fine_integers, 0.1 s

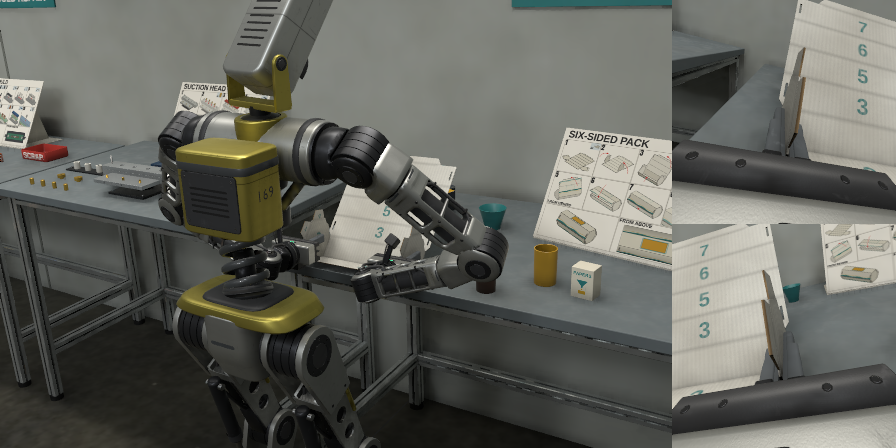R 377 -142 856, 100 1 -4, 1 -100 0, 2. L 375 132 856, 100 1 -3, 1 -100 0, 1. Base. Camera -1109 -975 1545, 77 54 -33, 56 -83 -6
37744,-14185,85554,-22577,-171,-21785,154,37514,13201,85591,-22529,-150,-21814,149,0,0,0

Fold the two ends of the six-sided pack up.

38780,-14151,85689,-24287,-185,-19850,0,38538,13239,85637,-24249,-124,-19849,0,-2,-1,0
